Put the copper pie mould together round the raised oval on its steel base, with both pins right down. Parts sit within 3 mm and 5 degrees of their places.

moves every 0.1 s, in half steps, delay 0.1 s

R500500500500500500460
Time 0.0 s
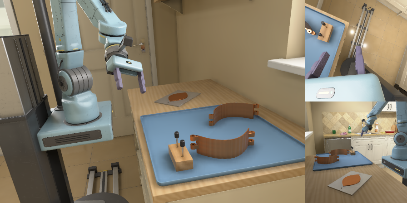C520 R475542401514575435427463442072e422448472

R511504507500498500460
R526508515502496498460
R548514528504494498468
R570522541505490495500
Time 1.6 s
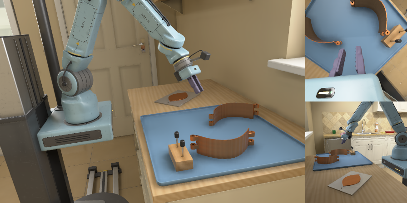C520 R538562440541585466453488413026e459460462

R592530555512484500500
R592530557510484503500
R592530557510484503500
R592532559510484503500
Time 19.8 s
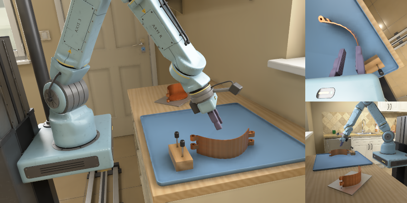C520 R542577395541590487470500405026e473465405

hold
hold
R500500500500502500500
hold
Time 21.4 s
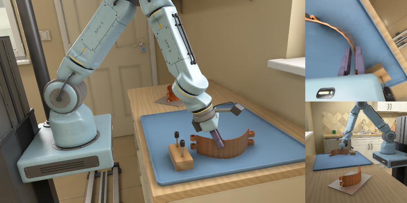C520 R543591395540591487470500405012e490474427

R500500500500500500488
hold
hold
hold
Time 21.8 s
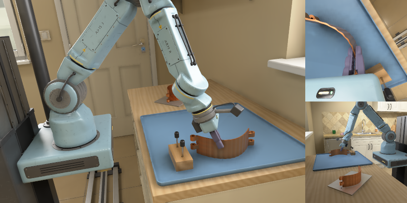C520 R543591395540590487469500405003e491474427

hold
hold
hold
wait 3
R498500502
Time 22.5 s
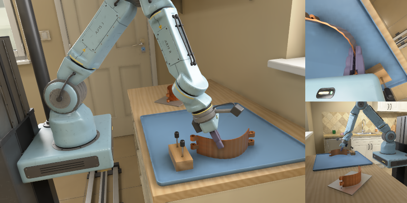C520 R543591395540590487469500405003e491474427

R498502502
hold
hold
R500496500
R500488500
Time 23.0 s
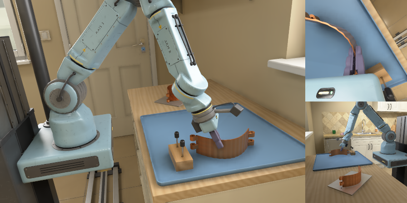C520 R543591395540591487469500405003e491474428

R500476500
R500468502
R499468510502498498500
R501472520
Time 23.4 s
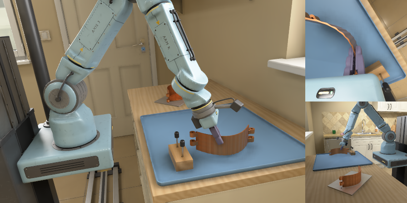C520 R543587395540591487469499405003e486471424

R499478526502498500500
R499480526502498500500e469484449
R498480549500494500500e475486475
R499482583500488500500
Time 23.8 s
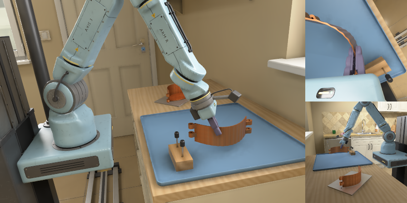C520 R543582400541591488471500404003e480467417

R498488609500484500500
R498494609502482498500
R496500607502482498500
R496502609500482500500
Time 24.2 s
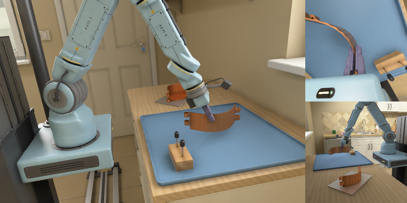C520 R542579420542590492481500402003e478464424

R498504609500480500500
R498504609502480500500
R497504605502480500500
R496502609500478500500
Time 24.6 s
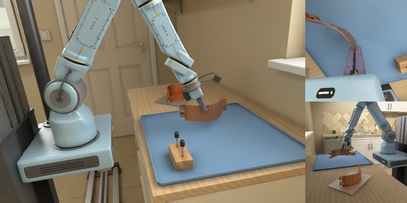C520 R542581444543590498495500400003e479465434

R496502609500478498500
R496502609502480498500
R498504607502480500500
R498504607500480500500
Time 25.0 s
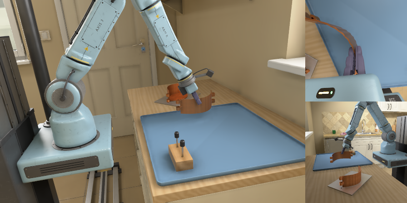C520 R541582468543590505511500401003e481467443

R496502609500480500500
R496502609502480500500
R498502607502480500500
R496504607502480500500
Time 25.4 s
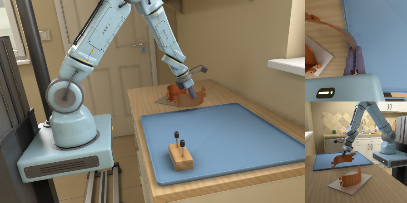C520 R540583491541590511526500403003e484471451

R496504607500482500500
R496504607500484498500
R495508603502484498500
R496510597502486500500
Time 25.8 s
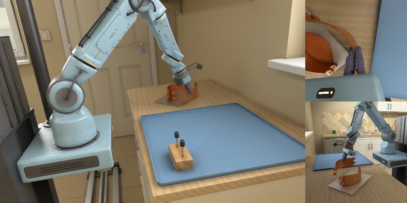C520 R539584514540590516538499408003e488478460

R497512573502492500500
R498514549502496500500
R499508524
hold
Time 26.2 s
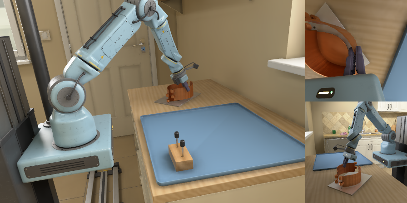C520 R538587531539590519545500411003e491485468

R500500500500500500500
hold
hold
hold
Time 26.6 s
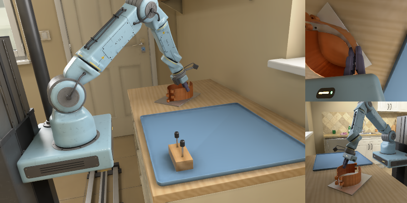C520 R539588532538590519545500411003e492485469

hold
R496504501
R494508503
R494512503
R494510503502500502500
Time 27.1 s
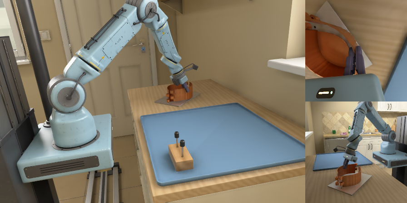C520 R538589532538590519545500411003e491486470

R489504507
R487500510
R485500512
R485498512
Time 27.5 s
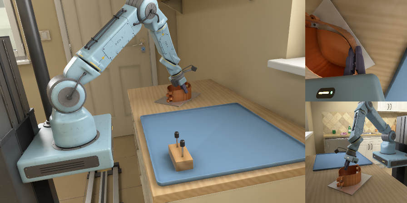C520 R536590533538590520545501411003e491486471

R485498510
R487498510
hold
R496500502
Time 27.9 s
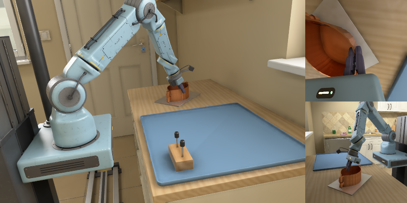C520 R533590535538590520545501411003e489486473

hold
hold
hold
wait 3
R500500502500502500510
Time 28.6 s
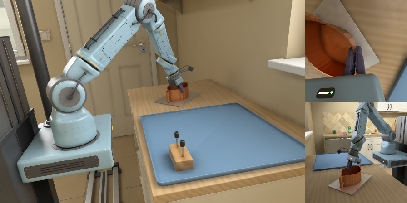C520 R533590536538590520545501411003e489486474

R500500502500502500505
R500500500500500500500
hold
R500500500
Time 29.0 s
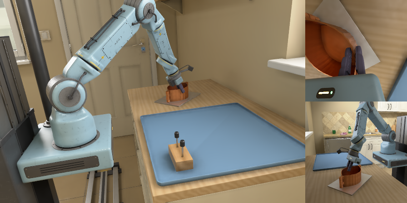C520 R533590536538591519544501410011e489486474

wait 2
R502496498500500500519
R503488496
R501474496
R499464492
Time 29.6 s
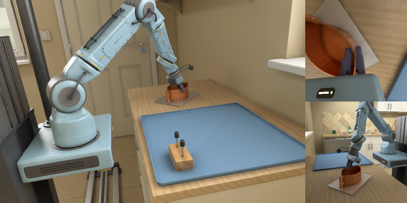C520 R533588535538590520544501410011e489485473

R496458466500506500500
R494460436500514500500
R489468413500522500500
R487478397500530500500
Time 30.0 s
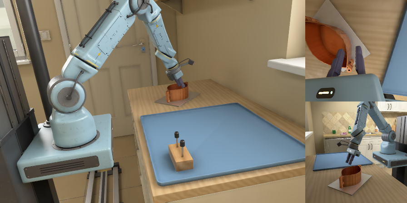C520 R532580526539590517538501408030e485478467

R486486391500532500500
R486492391500534500500
R486494391498536500500
R486494391498538502500
